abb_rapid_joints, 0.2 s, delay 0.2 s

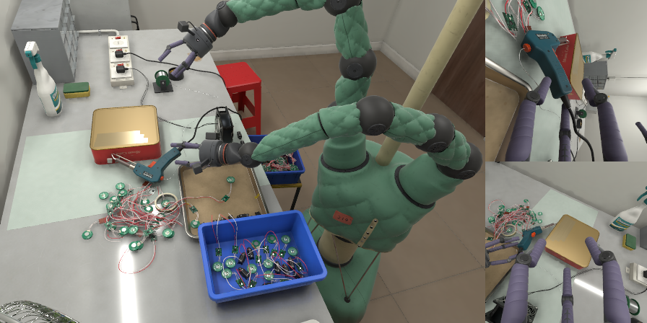R joints 85 -16 15 98 64 48 39, 237 -713 284, 72 -39 -58, 2 -82 57, 70. L joints -60 71 10 68 144 25 125, 368 -597 91, 18 -94 -30, 34 -22 91, 57. Torso joints 39. Camera 985 -111 842, -65 -28 -71, -47 88 9
T_ROB_R: MoveAbsJ [84.8,-16.3,15.5,97.8,63.6,47.9,38.9], vmax, fine, tool0;
T_ROB_R: g_MoveTo 70.2;
T_ROB_L: MoveAbsJ [-59.6,70.7,9.8,67.8,144.1,24.6,125.2], vmax, fine, tool0;
T_ROB_L: g_MoveTo 57.0;
Set_torso [39.0];

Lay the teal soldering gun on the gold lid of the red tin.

T_ROB_L: MoveAbsJ [-59.8,72.8,8.9,65.6,146.6,22.4,130.9], vmax, fine, tool0;
T_ROB_L: g_MoveTo 56.9;
